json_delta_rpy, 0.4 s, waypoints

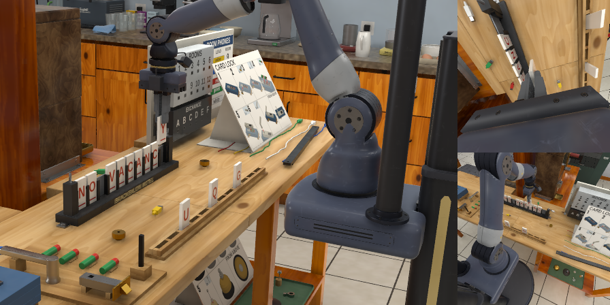R 546 12 985, 0 1 -100, -100 0 0, 7. Base. Camera -239 1512 1389, 36 -89 -28, -92 -38 5

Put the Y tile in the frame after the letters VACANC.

{"arm": {"position": {"x": 62.3, "y": -116.5, "z": -11.1}, "rotation": {"roll": -0.2, "pitch": -0.2, "yaw": -0.1}, "grip": 0.00}}
